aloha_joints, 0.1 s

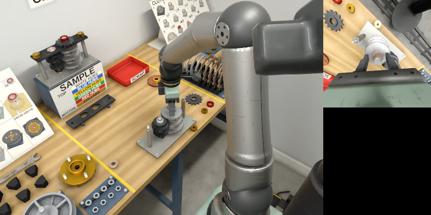R joints 35 17 12 117 -5 46 -66, 431 -178 123, 0 0 -100, -71 70 0, 50. Torso joints 547. Base. Camera -32 361 816, 49 -52 -70, -75 -66 -3
[0.606, 0.298, 0.204, 2.050, -0.080, 0.802, -1.145, 0.46, 0.547, 0.000, 0.000, 0.000]

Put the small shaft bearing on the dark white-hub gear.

[0.596, 0.291, 0.207, 2.039, -0.079, 0.820, -1.134, 0.46, 0.547, 0.000, 0.000, 0.000]
